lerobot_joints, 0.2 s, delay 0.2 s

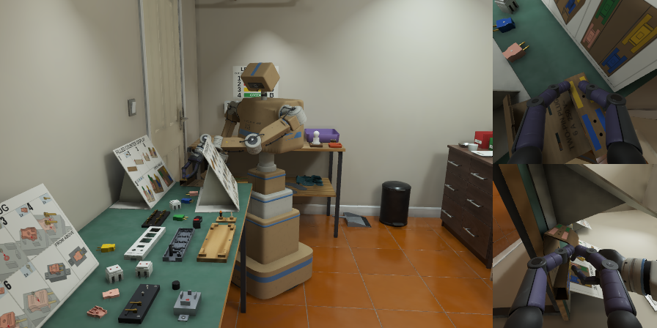R joints 20 12 -59 93 15 -7 27, 470 49 59, 75 67 0, 9 -10 99, 0, tips 0 -9 146, 0 7 147. L joints 59 -14 -59 51 13 -79 149, 615 39 48, 68 20 -70, 28 -96 -1, 12, tips 0 14 146, 0 -15 147. Torso joints 415. Base. Camera 1580 1735 587, -61 -75 -24, -78 63 0
{"right_j1.pos": 19.5, "right_j2.pos": 12.3, "right_j3.pos": -58.9, "right_j4.pos": 93.1, "right_j5.pos": 14.7, "right_j6.pos": -7.0, "right_j7.pos": 27.1, "right_grip.pos": 0, "right_thumb_x.pos": 0.0, "right_thumb_y.pos": -8.5, "right_thumb_z.pos": 145.7, "right_index_x.pos": 0.0, "right_index_y.pos": 7.0, "right_index_z.pos": 146.6, "left_j1.pos": 58.9, "left_j2.pos": -13.6, "left_j3.pos": -59.3, "left_j4.pos": 51.3, "left_j5.pos": 12.7, "left_j6.pos": -78.8, "left_j7.pos": 149.0, "left_grip.pos": 9, "left_thumb_x.pos": 0.0, "left_thumb_y.pos": 13.8, "left_thumb_z.pos": 146.2, "left_index_x.pos": 0.0, "left_index_y.pos": -14.6, "left_index_z.pos": 147.2, "t1.pos": 414.9, "forward.pos": 0.0, "left.pos": 0.0, "turn_left.pos": 0.0}

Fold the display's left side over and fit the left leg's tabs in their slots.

{"right_j1.pos": 17.7, "right_j2.pos": 11.3, "right_j3.pos": -53.9, "right_j4.pos": 91.7, "right_j5.pos": 10.1, "right_j6.pos": -5.0, "right_j7.pos": 44.5, "right_grip.pos": 0, "right_thumb_x.pos": 0.0, "right_thumb_y.pos": 0.2, "right_thumb_z.pos": 141.7, "right_index_x.pos": 0.0, "right_index_y.pos": -7.4, "right_index_z.pos": 139.4, "left_j1.pos": 58.6, "left_j2.pos": -13.7, "left_j3.pos": -59.1, "left_j4.pos": 50.7, "left_j5.pos": 12.5, "left_j6.pos": -78.4, "left_j7.pos": 149.1, "left_grip.pos": 10, "left_thumb_x.pos": 0.0, "left_thumb_y.pos": 15.8, "left_thumb_z.pos": 146.2, "left_index_x.pos": 0.0, "left_index_y.pos": -13.7, "left_index_z.pos": 147.3, "t1.pos": 415.0, "forward.pos": -0.1, "left.pos": -0.2, "turn_left.pos": 0.0}
